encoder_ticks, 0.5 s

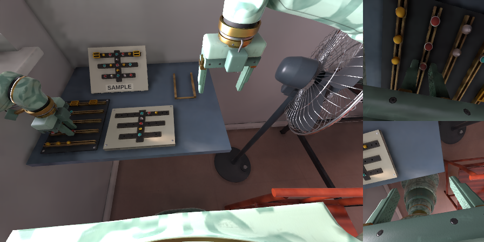R joints 104 35 -80 113 -124 125 35, 421 -127 242, 0 0 -100, 0 -100 0, 90. L joints 77 68 -86 99 -127 90 -84, 460 391 26, 1 -1 -100, 100 0 1, 19. Torso joints 310. Base. Camera 148 -5 505, 55 -4 -83, -8 -100 0
3235,2451,1136,3338,640,3470,2451,90,2925,2817,1068,3177,605,3067,1095,19,310,0,0,2048

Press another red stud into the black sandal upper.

3235,2451,1136,3338,640,3470,2451,90,2919,2820,1070,3182,604,3057,1102,0,310,0,0,2048
